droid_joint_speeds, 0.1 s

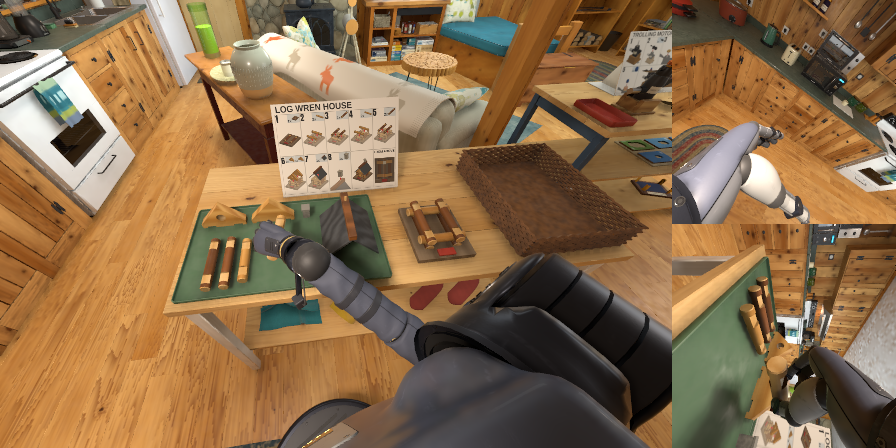R joints 2 12 -20 121 -8 -55 -41, 559 -181 98, 67 -44 -60, 61 79 11, 11, tips 15 28 124, 15 64 125, 6 44 66, -9 40 59, -21 40 53. L joints -37 100 77 129 63 -104 160, 485 384 507, 89 -7 -45, 6 -96 28, 96, tips 15 12 123, 21 -106 124, 4 -106 125, -13 -107 122, -28 -104 102. Torso joints 710. Base. Head -36 48. Camera 133 -76 622, 53 -37 -76, -58 -81 -1

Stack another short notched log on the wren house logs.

[-0.11, -0.09, 0.37, 0.39, -0.35, -0.46, 0.12, 1.00, 0.000, 0.000, 0.000, 0.000, 0.000, 0.000, 0.000, 0.000, -0.016, 0.000, 0.000, 0.000, 0.000, 0.000, 0.000, 0.00, 0.00, 0.00, 0.00, 0.00, 0.00, -0.01, 0.00, 0.000, 0.000, 0.000, 0.000, 0.000, 0.000, 0.000, 0.000, 0.000, 0.000, 0.000, 0.000, 0.000, 0.000, 0.000, -0.003, 0.000, 0.000, 0.00, 0.00, 0.00]
